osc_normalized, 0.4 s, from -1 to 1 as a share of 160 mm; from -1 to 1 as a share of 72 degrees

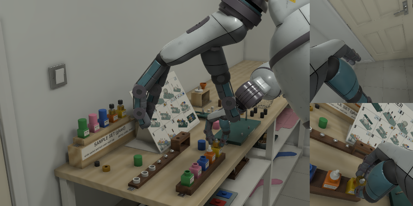R 539 -460 87, 4 -2 -100, 74 -68 4, 22, tips 20 35 153, 34 78 154, 9 77 154. L 698 397 518, 0 0 -100, -100 0 0, 119, tips 21 14 152, 30 -130 154, 6 -130 154. Base. Camera 731 994 733, 4 -95 -31, -100 -3 -3

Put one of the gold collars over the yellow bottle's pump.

[-0.003, 0.003, -0.001, -0.002, -0.001, -0.396, 0.88, 0.001, -0.059, 0.021, 0.003, 0.028, 0.008, 0.004, 0.028, 0.010, 0.000, 0.000, 0.000, 0.000, 0.000, 0.000, -1.00, 0.000, 0.000, 0.000, 0.000, 0.000, 0.000, 0.000, 0.000, 0.000, 0.000, 0.000, 0.000]
